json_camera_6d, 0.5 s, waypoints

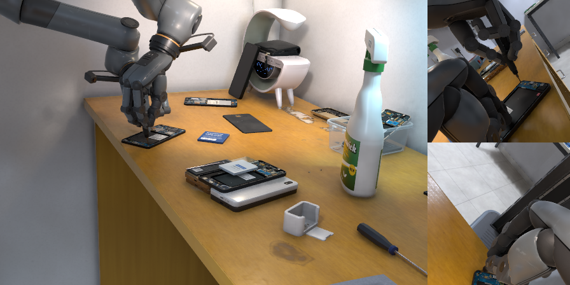R -134 -44 1087, -3 94 33, -72 21 -66, 0, tips 21 40 122, 24 52 123, 6 56 124, -14 43 56. L -136 -30 1185, 23 97 -8, -50 19 84, 0, tips 23 -44 81, 23 -41 121, 6 -44 75, -13 -40 67. Base. Camera 377, 4 -95 -32
{"right": {"position": [-0.134, -0.044, 1.087], "rotation": [0.692, 0.256, -0.675, -0.722, 0.208, -0.660], "gripper": 0.000, "thumb": [0.021, 0.040, 0.122], "index": [0.024, 0.052, 0.123], "middle": [0.006, 0.056, 0.124], "ring": [-0.014, 0.043, 0.056]}, "left": {"position": [-0.136, -0.030, 1.185], "rotation": [-0.835, 0.151, -0.530, -0.502, 0.188, 0.844], "gripper": 0.000, "thumb": [0.023, -0.044, 0.081], "index": [0.023, -0.041, 0.121], "middle": [0.006, -0.044, 0.075], "ring": [-0.013, -0.040, 0.067]}, "base": [0.000, 0.000, 0.000]}

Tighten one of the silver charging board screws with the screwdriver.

{"right": {"position": [-0.138, -0.043, 1.095], "rotation": [-0.382, 0.295, -0.876, -0.924, -0.157, 0.350], "gripper": 0.000, "thumb": [0.020, 0.062, 0.112], "index": [0.023, 0.042, 0.119], "middle": [0.006, 0.040, 0.116], "ring": [-0.014, 0.043, 0.056]}, "left": {"position": [-0.138, -0.023, 1.187], "rotation": [-0.835, 0.150, -0.529, -0.502, 0.184, 0.845], "gripper": 0.000, "thumb": [0.023, -0.044, 0.080], "index": [0.023, -0.038, 0.119], "middle": [0.006, -0.044, 0.076], "ring": [-0.013, -0.040, 0.067]}, "base": [0.000, 0.000, 0.000]}
